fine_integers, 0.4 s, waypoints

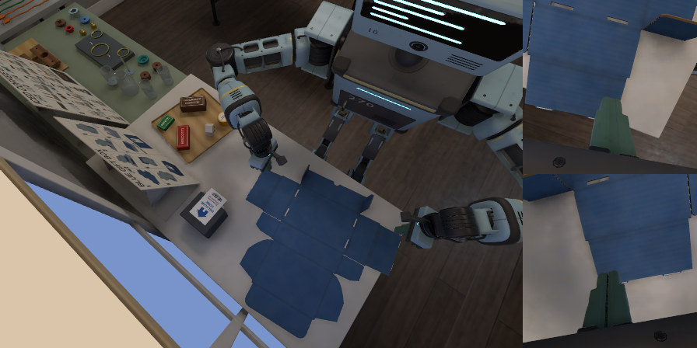R 452 -236 95, -2 18 -98, 100 3 -1, 0. L 439 247 97, 1 -21 -98, -100 -2 -1, 0. Base. Camera 789 -59 915, -34 -21 -92, -50 87 -1
45213,-23586,9521,-20900,-21449,-1763,0,43915,24668,9711,21359,-20970,2360,0,0,0,0

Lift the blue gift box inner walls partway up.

50636,-28028,5345,-21956,-22295,223,500,50059,30624,5400,22247,-22058,382,34,7,22,4
